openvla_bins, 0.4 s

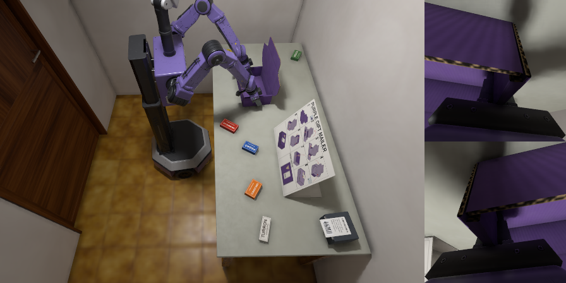R 292 -245 1534, 45 43 78, -11 -84 53, 13. L 261 -464 1672, 45 44 78, -12 -84 53, 13. Base. Camera 1193, -1 -53 -85

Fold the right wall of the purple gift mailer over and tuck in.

132 160 107 128 135 137 24 140 151 112 128 134 136 24 128 128 128
